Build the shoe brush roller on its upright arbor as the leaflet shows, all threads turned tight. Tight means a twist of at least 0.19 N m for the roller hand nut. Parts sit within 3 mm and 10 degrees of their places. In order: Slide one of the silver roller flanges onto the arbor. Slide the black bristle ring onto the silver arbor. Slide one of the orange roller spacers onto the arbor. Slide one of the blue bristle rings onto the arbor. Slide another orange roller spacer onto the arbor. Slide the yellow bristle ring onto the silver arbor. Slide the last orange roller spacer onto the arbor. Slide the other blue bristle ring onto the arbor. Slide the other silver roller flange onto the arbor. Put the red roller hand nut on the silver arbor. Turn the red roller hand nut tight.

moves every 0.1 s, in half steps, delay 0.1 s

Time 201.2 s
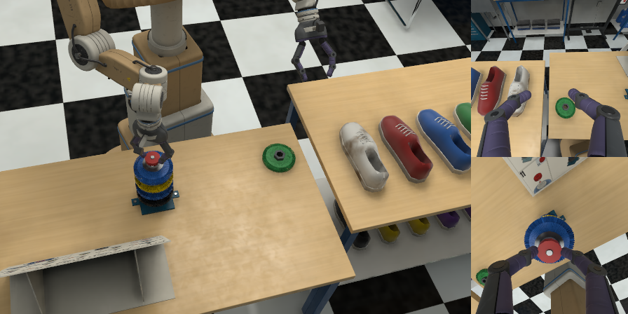C554 R469791457500600500410500543035t500474646i500525646e428738502 L581759513523567429405500469061t500539646i500462647e562743610

R498498501500608500500e507498496
R500498504502602499500
R499496503500566500500e508496498
R498496501501526502500
hold
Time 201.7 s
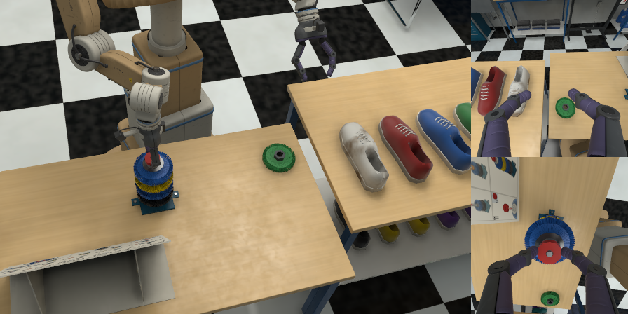C554 R468791457500600500466500594035t500474646i500526646e429737500 L581759513523567429405500469061t500539646i500462647e562743610

hold
Rt500512496i500481494
R502494503t500504499i500493499
Rt500499500i500501500
R502490503499498498500t500497500i500503500
R501478506496496498500t500495500i500505500
R497468506495492496500t500483500i500516499
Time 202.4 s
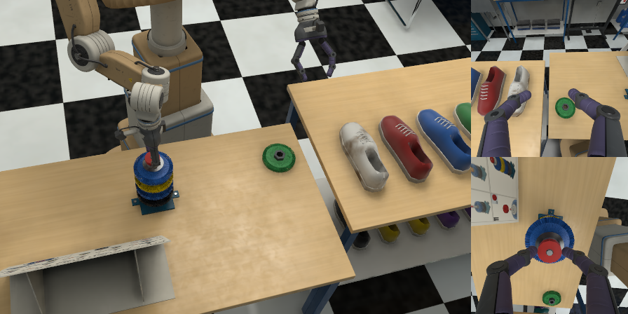C554 R469789457500600500466500594040t500471646i500529647e429737500 L581759513523567429405500469061t500539646i500462647e562743610

R487470514493484495500t500485500
R481474523492478493500t500491500i500510500e449514508
R473472534489474493500e436520521
R468466541486474492500e429518525
R464470546484474493500
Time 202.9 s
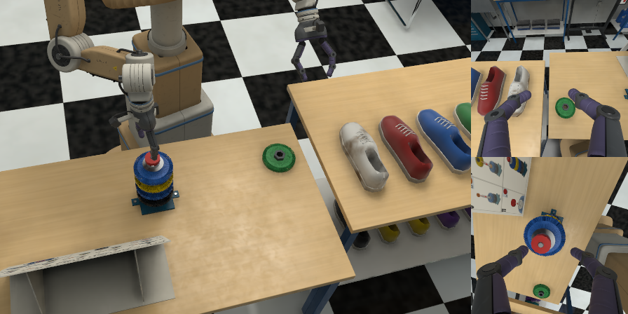C554 R465782462506599491451511586070t500457646i500543647e416739501 L581759513523567429405500469061t500539646i500462647e562743610

R465476543487476494500
R473488537491482496500
R482496524495488499500
R491498512
hold
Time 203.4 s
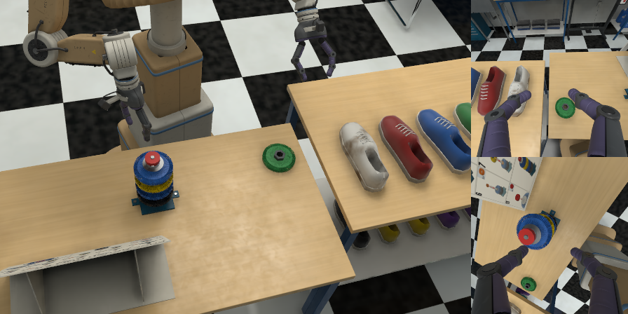C554 R458778471512598483438521576070t500457646i500543647e400740505 L581759513523567429405500469061t500539646i500462647e562743610

hold
hold
hold
hold
hold
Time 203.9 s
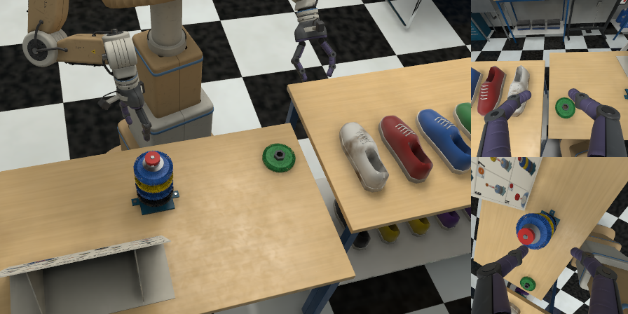C554 R458778471512598483438521576070t500457646i500543647e399740505 L581759513523567429405500469061t500539646i500462647e562743610

hold
hold
hold
hold
hold
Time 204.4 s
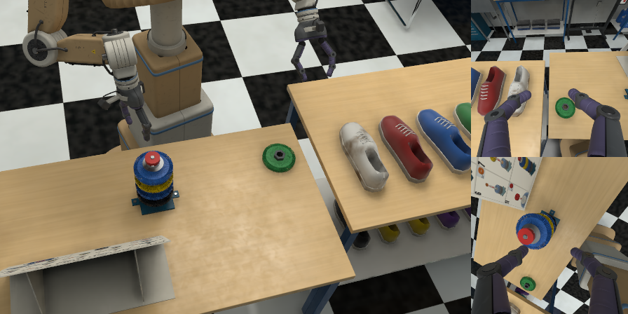C554 R458778471512598483438521576070t500457646i500543647e399740505 L581759513523567429405500469061t500539646i500462647e562743610

done
